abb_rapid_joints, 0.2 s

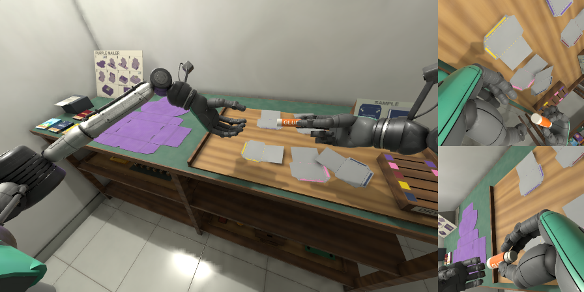R joints 63 57 -49 112 93 -37 90, 564 -54 967, -4 100 -9, 86 -1 -51, 12, tips 15 32 124, 23 59 125, 6 60 125, -10 43 56, -22 42 51. L joints 73 56 -51 98 114 -65 114, 565 100 970, 1 -100 0, -26 0 97, 38, tips 15 -20 124, 21 -73 125, 4 -73 125, -12 -74 122, -28 -76 109. Torso joints 159. Base. Head 18 29. Camera 190 28 1205, 69 27 -67, 30 -95 -7
T_ROB_R: MoveAbsJ [62.5,57.2,-48.7,111.6,93.2,-36.6,90.1], vmax, fine, tool0;
T_ROB_R: g_MoveTo 11.9;
T_ROB_R: Set_thumb [15.2,32.4,124.4];
T_ROB_R: Set_index [23.5,58.7,125.0];
T_ROB_R: Set_middle [6.4,59.8,125.2];
T_ROB_R: Set_ring [-10.0,43.0,56.0];
T_ROB_R: Set_little [-22.0,41.8,50.9];
T_ROB_L: MoveAbsJ [72.9,56.4,-50.6,98.5,113.8,-65.5,113.5], vmax, fine, tool0;
T_ROB_L: g_MoveTo 38.0;
T_ROB_L: Set_thumb [15.3,-20.4,123.9];
T_ROB_L: Set_index [20.9,-73.4,125.4];
T_ROB_L: Set_middle [4.1,-73.3,125.1];
T_ROB_L: Set_ring [-12.4,-74.1,121.7];
T_ROB_L: Set_little [-27.6,-76.2,109.3];
Set_torso [159.3];
Set_base [0.0,0.0,0.0];
Set_head [18.1,29.3];

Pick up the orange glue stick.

T_ROB_R: MoveAbsJ [64.2,54.4,-52.7,113.3,86.5,-31.8,100.8], vmax, fine, tool0;
T_ROB_R: g_MoveTo 0.0;
T_ROB_R: Set_thumb [16.1,46.3,120.4];
T_ROB_R: Set_index [22.4,53.0,122.9];
T_ROB_R: Set_middle [5.8,53.0,122.5];
T_ROB_R: Set_ring [-10.1,43.2,55.8];
T_ROB_R: Set_little [-21.4,41.4,51.3];
T_ROB_L: MoveAbsJ [73.3,55.5,-51.0,98.8,113.0,-65.0,114.7], vmax, fine, tool0;
T_ROB_L: g_MoveTo 38.5;
T_ROB_L: Set_thumb [15.4,-20.0,123.9];
T_ROB_L: Set_index [20.9,-73.6,125.5];
T_ROB_L: Set_middle [4.1,-73.5,125.2];
T_ROB_L: Set_ring [-12.4,-73.5,121.7];
T_ROB_L: Set_little [-27.5,-76.3,109.3];
Set_base [0.0,0.1,0.0];
